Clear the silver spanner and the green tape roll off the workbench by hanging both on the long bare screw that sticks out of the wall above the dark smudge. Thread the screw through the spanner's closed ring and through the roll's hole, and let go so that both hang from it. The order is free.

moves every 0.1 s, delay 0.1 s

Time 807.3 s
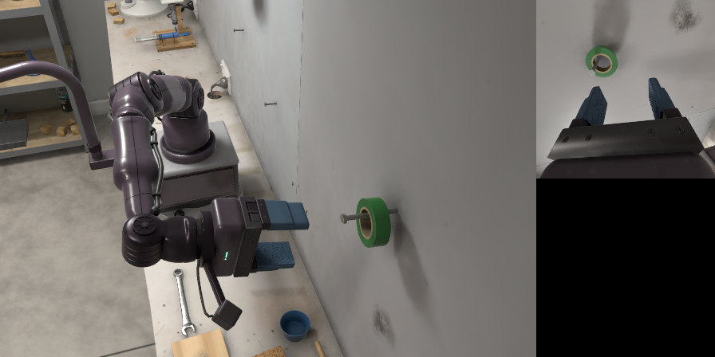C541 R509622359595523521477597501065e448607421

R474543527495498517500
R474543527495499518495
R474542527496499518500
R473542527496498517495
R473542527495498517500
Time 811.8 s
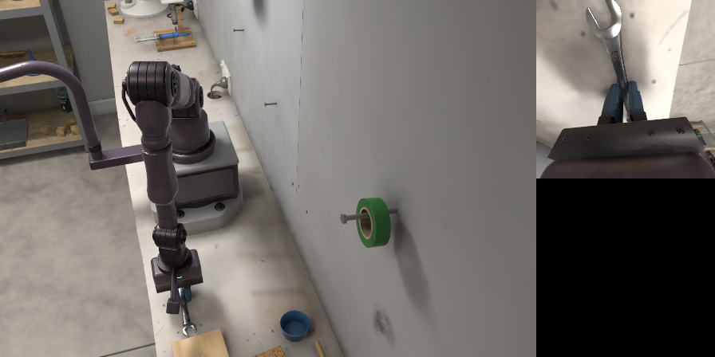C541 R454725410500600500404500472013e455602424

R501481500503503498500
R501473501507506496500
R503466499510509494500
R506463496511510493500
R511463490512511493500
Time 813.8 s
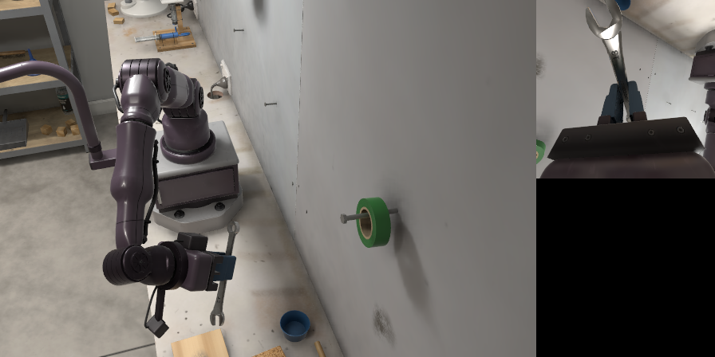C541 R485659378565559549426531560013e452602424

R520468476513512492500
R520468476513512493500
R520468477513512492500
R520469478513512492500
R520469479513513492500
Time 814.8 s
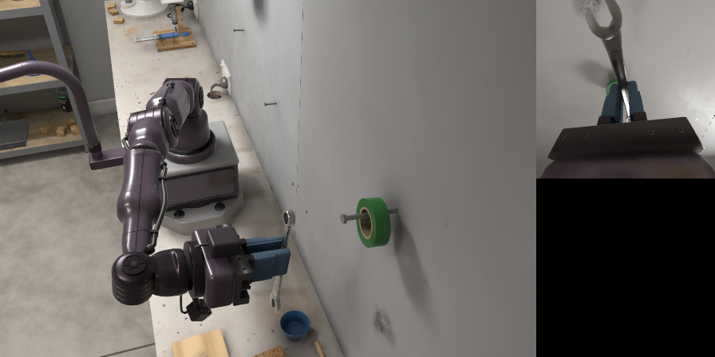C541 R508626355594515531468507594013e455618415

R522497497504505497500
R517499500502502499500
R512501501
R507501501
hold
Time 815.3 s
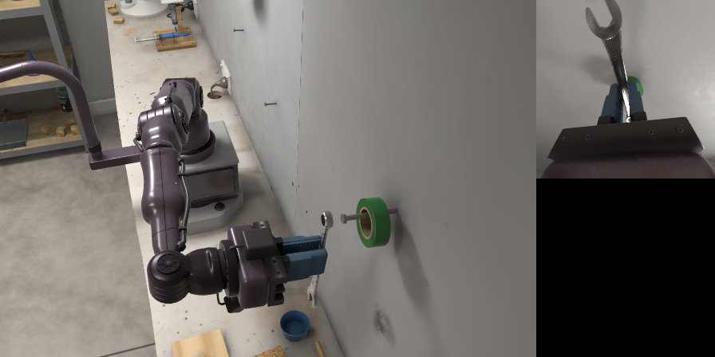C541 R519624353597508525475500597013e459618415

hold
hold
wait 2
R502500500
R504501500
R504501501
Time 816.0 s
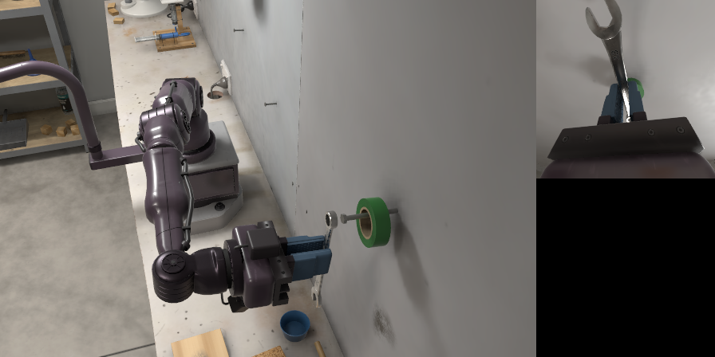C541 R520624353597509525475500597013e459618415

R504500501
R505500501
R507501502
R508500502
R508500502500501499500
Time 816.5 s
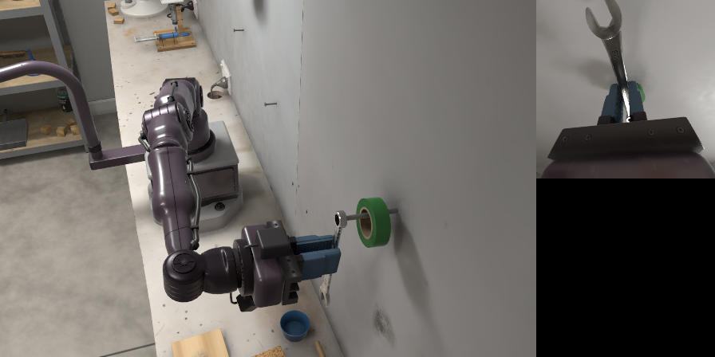C541 R523624354597509525475500597013e460617416

R507501502500501498500
R507501502501500497500
R508501502501500496500
R508502502501500496500
R506502502501500496500
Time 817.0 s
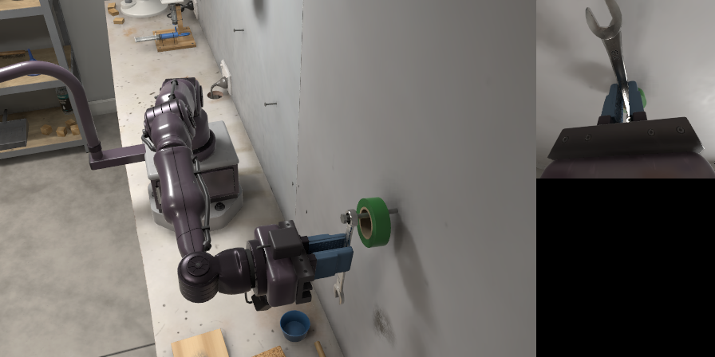C541 R527625355597503524476500597013e461616416

R504501502
R502500501500500499500
R501500500
hold
hold
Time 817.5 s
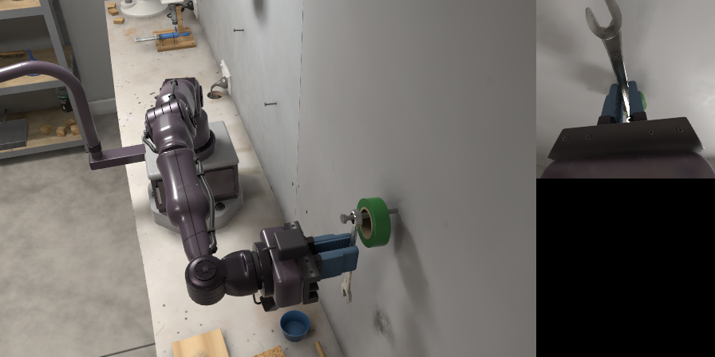C541 R529625356597500524476500597013e462616416

R500500500500500500527
hold
hold
hold
hold
R497500499
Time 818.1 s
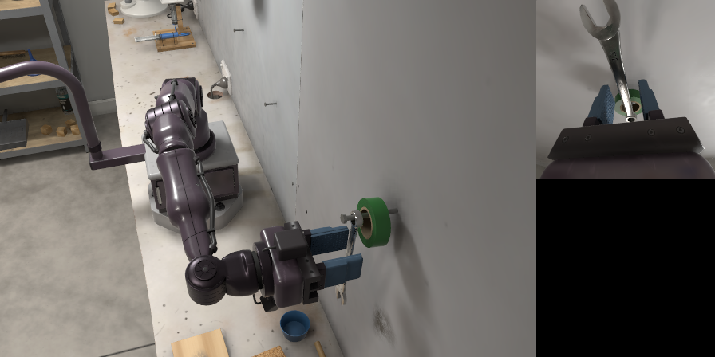C541 R529625356597500524476500597040e462616416

R493500498
R486500497
R479500495
R471500493
R466501492
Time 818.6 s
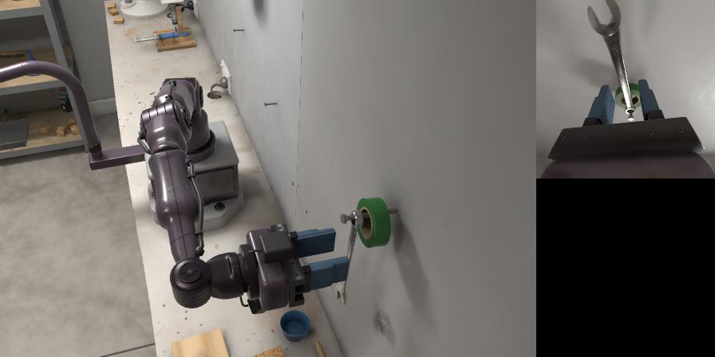C541 R523625354597500524476500597040e459617416

R465501492
R468500492
R477500494
R486500497
R494500499
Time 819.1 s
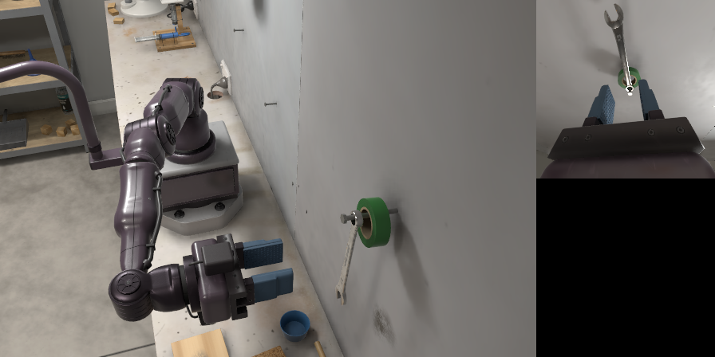C541 R506625350597500524476500597040e452622413

hold
R500500500
hold
hold
hold
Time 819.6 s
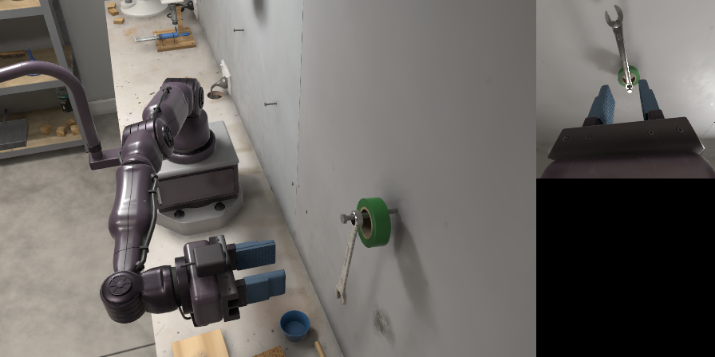C541 R505625350597500524476500597040e452623413

hold
hold
hold
hold
hold
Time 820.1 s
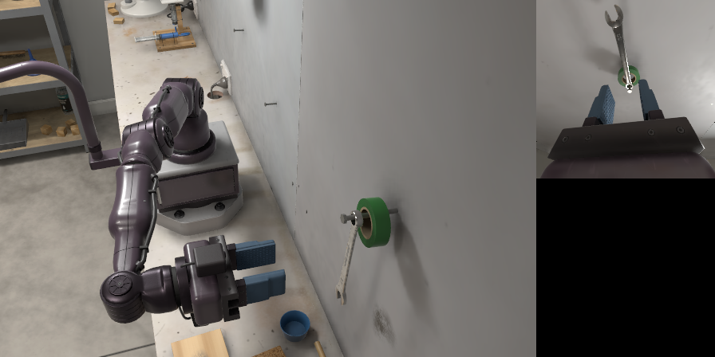C541 R505625350597500524476500597040e452623413

done
